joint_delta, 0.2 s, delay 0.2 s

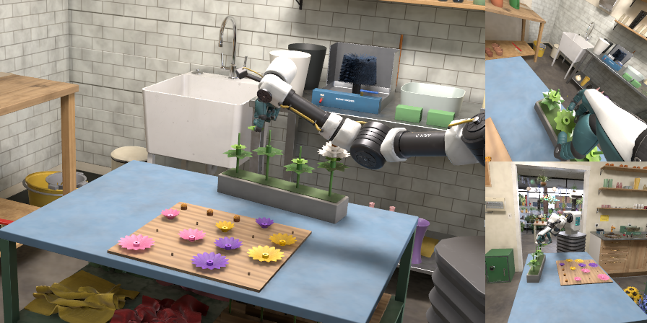R joints 46 58 61 9 -94 69, 392 -766 1135, 18 -4 -98, -20 -98 0, 29, tips 16 17 107, 16 77 108, 7 44 65, -10 42 58, -22 41 53. Torso joints 391. Base. Camera 906 1155 1702, -23 -92 -32, -97 22 6

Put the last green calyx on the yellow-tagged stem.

R452573468562521531484t500505499i501495499m500500500r500499500l500500500 B500500500
